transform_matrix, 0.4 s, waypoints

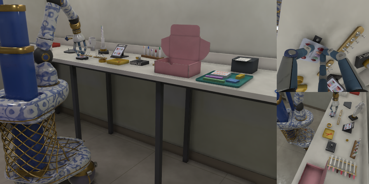R 507 -29 842, 18 -8 -98, 90 -39 20, 18, tips 0 -34 147, 8 4 147, -7 4 147. Base. Camera -1297 -922 1153, 92 24 -30, 24 -97 -1
matrix: 0.401 0.898 0.182 0.507 0.916 -0.392 -0.082 -0.029 -0.002 0.199 -0.980 0.842; gripper: 0.018; thumb: 0.000 -0.034 0.147; index: 0.008 0.004 0.147; middle: -0.007 0.004 0.147
base: 0.000 0.000 0.000

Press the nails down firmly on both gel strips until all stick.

matrix: 0.401 0.898 0.182 0.507 0.916 -0.392 -0.082 -0.029 -0.002 0.200 -0.980 0.845; gripper: 0.019; thumb: 0.000 -0.036 0.147; index: 0.007 0.004 0.147
